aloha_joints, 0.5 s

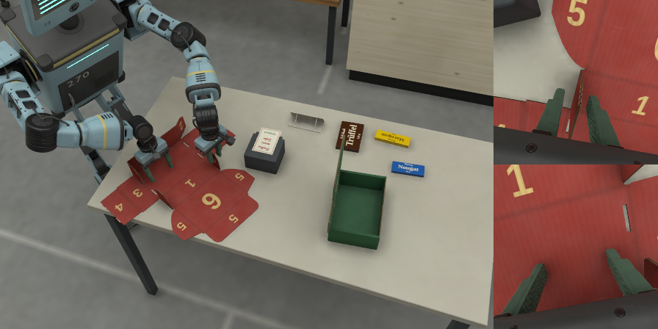R joints 121 13 -115 91 -100 63 80, 532 -31 16, 22 1 -98, 4 -100 0, 76. L joints 124 9 -122 50 -64 71 38, 650 134 59, -1 0 -100, 5 -100 0, 29. Torso joints 401. Base. Camera 1632 -472 1445, -49 37 -78, 68 73 -7
[2.156, 0.160, -2.135, 0.880, -1.113, 1.247, 0.659, 0.27, 2.107, 0.225, -2.000, 1.590, -1.746, 1.108, 1.400, 0.69, 0.401, 0.000, 0.000, 0.000]

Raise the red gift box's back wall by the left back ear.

[2.153, 0.157, -2.133, 0.868, -1.112, 1.251, 0.651, 0.09, 2.083, 0.217, -2.012, 1.569, -1.757, 1.090, 1.395, 0.69, 0.401, 0.000, 0.000, 0.000]
